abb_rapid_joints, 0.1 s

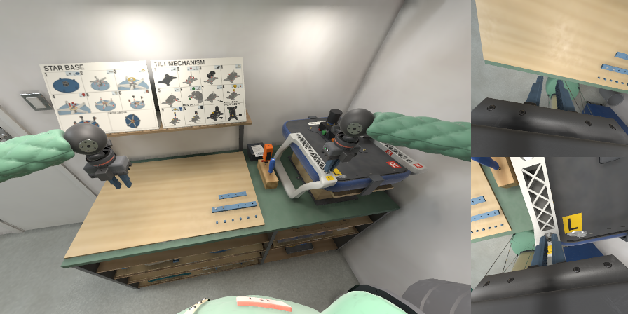R joints 109 83 -115 132 87 -83 45, 534 -431 1064, 0 0 -100, 6 -100 0, 10. L joints 84 78 -89 134 85 -87 60, 535 369 1060, 0 0 -100, 6 -100 0, 26. Torso joints 768. Base. Head -6 43. Camera 142 -9 1533, 72 -7 -69, -10 -100 0
T_ROB_R: MoveAbsJ [108.5,83.0,-115.2,131.5,87.1,-83.4,44.6], vmax, fine, tool0;
T_ROB_R: g_MoveTo 9.6;
T_ROB_L: MoveAbsJ [83.6,77.7,-89.4,133.8,84.8,-86.8,59.8], vmax, fine, tool0;
T_ROB_L: g_MoveTo 25.9;
Set_torso [768.5];
Set_base [0.0,0.0,0.0];
Set_head [-5.7,42.9];

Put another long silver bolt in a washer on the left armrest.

T_ROB_R: MoveAbsJ [108.3,83.0,-115.3,131.6,86.8,-83.2,44.6], vmax, fine, tool0;
T_ROB_R: g_MoveTo 0.0;
